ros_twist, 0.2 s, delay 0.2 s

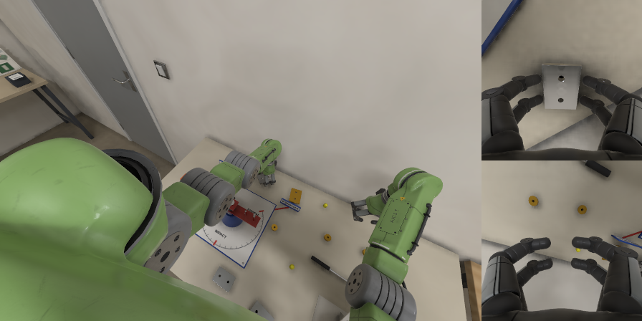R 545 -249 194, 0 0 -100, -32 95 0, 28, tips 18 -22 130, 18 22 130, -18 22 130, -18 -22 130. L 625 190 11, -1 0 -100, 68 74 -1, 59, tips 18 38 138, 18 -38 138, -18 -38 138, -18 37 138. Base. Camera 100 38 865, 52 31 -79, 51 -86 0

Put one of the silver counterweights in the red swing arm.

right_twist: {linear: {x: 0.000, y: 0.000, z: 0.000}, angular: {x: 0.00, y: 0.00, z: 0.00}}
right_gripper: {position: 0.028}
right_thumb: {thumb_x: 0.000, thumb_y: 0.000, thumb_z: 0.000}
right_index: {index_x: 0.000, index_y: 0.000, index_z: 0.000}
right_middle: {middle_x: 0.000, middle_y: 0.000, middle_z: 0.000}
right_ring: {ring_x: 0.000, ring_y: 0.000, ring_z: 0.000}
left_twist: {linear: {x: 0.003, y: 0.000, z: 0.003}, angular: {x: 0.02, y: -0.03, z: 0.00}}
left_gripper: {position: 0.059}
left_thumb: {thumb_x: 0.000, thumb_y: 0.000, thumb_z: 0.000}
left_index: {index_x: 0.000, index_y: 0.000, index_z: 0.000}
left_middle: {middle_x: 0.000, middle_y: 0.000, middle_z: 0.000}
left_ring: {ring_x: 0.000, ring_y: 0.000, ring_z: 0.000}
cmd_vel: {linear: {x: 0.000, y: 0.000}, angular: {z: 0.00}}
